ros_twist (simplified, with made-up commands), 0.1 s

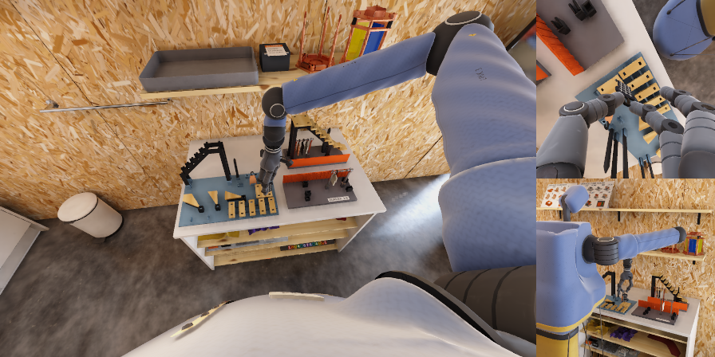R 638 -99 182, -1 5 -100, -79 61 4, 32, tips 0 -13 174, 15 66 178, -15 16 176. Head -9 52. Camera 132 -16 842, 61 -9 -79, -15 -99 0

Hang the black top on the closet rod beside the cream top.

twist: {linear: {x: -0.102, y: -0.207, z: 0.026}, angular: {x: 0.03, y: 0.00, z: 0.77}}
gripper: {position: 0.017}
thumb: {thumb_x: 0.000, thumb_y: 0.000, thumb_z: 0.000}
index: {index_x: 0.000, index_y: 0.000, index_z: 0.000}
middle: {middle_x: 0.000, middle_y: 0.000, middle_z: 0.000}
head: {pan: 0.00, tilt: 0.00}
